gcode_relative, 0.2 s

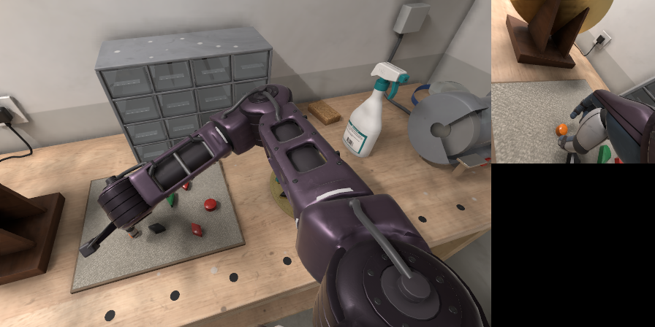R 481 -52 927, 0 0 -100, 100 8 0, 21, tips 13 16 104, 13 62 106, 6 37 62, -9 34 55, -18 33 50. Base. Head -43 46. Camera 110 -57 1407, 51 -47 -72, -68 -73 0

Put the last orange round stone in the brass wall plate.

G91 G1 X2.0 Y-0.9 Z-11.4 A0.0 B0.0 C0.0 S12.7
M100 (thumb) -0.9 4.9 0.0
M100 (index) 0.1 -6.8 0.0
